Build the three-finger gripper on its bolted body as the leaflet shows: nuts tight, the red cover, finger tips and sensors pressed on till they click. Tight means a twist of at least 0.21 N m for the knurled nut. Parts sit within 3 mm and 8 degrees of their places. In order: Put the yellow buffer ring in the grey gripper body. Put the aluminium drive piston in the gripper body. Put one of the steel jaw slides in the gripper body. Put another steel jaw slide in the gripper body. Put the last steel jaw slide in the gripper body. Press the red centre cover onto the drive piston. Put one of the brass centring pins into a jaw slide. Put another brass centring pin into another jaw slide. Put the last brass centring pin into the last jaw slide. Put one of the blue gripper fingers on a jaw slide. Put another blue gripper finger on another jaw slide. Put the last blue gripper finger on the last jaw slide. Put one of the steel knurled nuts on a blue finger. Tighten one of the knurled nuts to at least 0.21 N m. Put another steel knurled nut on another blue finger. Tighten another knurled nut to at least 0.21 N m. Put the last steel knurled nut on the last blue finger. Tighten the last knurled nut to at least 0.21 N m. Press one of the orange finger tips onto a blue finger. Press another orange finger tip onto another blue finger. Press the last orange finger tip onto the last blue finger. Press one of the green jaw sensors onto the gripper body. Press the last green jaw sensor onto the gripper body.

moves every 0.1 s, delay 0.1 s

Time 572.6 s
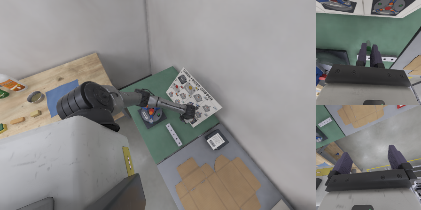C565 R573556155500600500536500407094e517514096 L549704313500600500546500411013e472643328 E570566

L470464516500485500500
L469467517500484501500
L467469518499483501500
L466471519499482500500
L464474520500482500500
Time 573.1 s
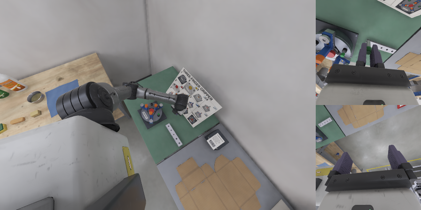C565 R573556155500600500536500407094e517514096 L532685321500600500570500428013e454639338 E570566

L463476520500481501500e463484516
L462479520500480501500
L461482521500481500500
L459486521500480500500
L459491522500479501500
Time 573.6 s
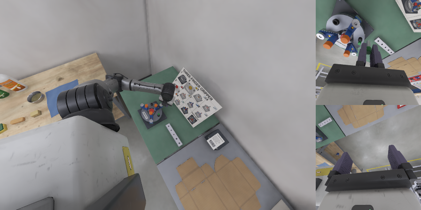C565 R573557155500600500536500407094e517514096 L509673333501600500593499462013e428628346 E570566

L459499522500480501500
L460507521500480500500
L464519519500482500500
L470531516500485500500
L479538511500489500500
